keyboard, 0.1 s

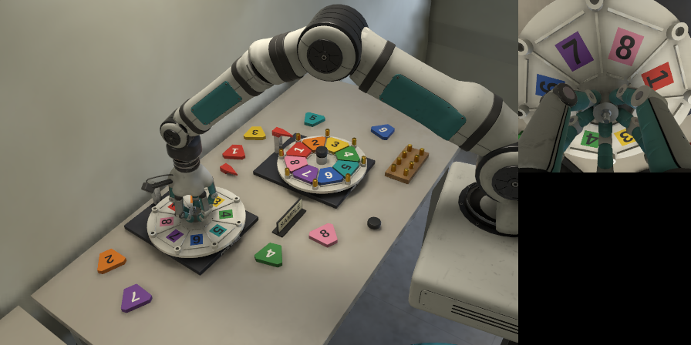R -221 850 898, -3 100 1, 51 1 86, 26, tips 0 -21 146, 21 -6 147, 11 19 148, -11 17 147, -19 -7 146. Base. Camera 912, -5 63 77, 100 7 0

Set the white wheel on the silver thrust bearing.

> r5 l1 x1 thumb 0 -1 0 index 2 0 0 middle 1 1 0 ring 0 2 0
